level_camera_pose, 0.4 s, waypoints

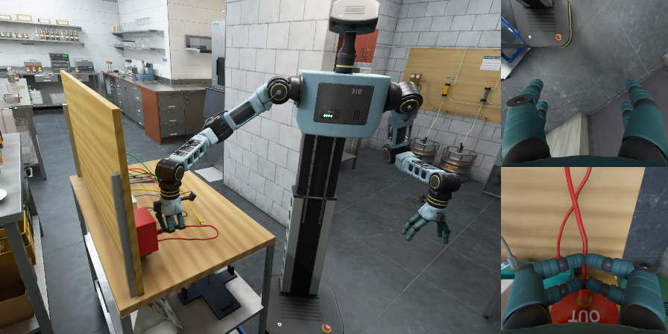R -242 572 762, -5 100 -4, 63 0 -78, 0, tips 19 -7 110, 19 8 110, -19 9 110, -19 -9 110. L 675 587 822, 0 100 0, 100 0 -6, 112, tips 19 66 131, 19 -66 131, -19 -66 131, -19 66 131. Base. Camera 1540, 2 39 92, 100 -5 0
R440643441495600496563500422000t500500500i500500500m500500500r500500500 L669647456500600500600500494112t500500500i500500500m500500500r500500500 B500500500

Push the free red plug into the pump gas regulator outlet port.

R437643439495600496563500422000t500504498i500495496m500495497r500505496
